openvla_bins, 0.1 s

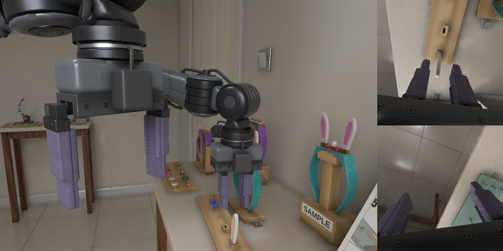R -77 57 281, 0 98 18, 71 -13 69, 94. L 95 157 542, -1 98 19, 99 -2 16, 34. Base. Camera 366, 0 -98 -18

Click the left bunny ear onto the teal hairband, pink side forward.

128 128 128 128 128 128 255 128 135 128 128 128 128 92 128 128 128
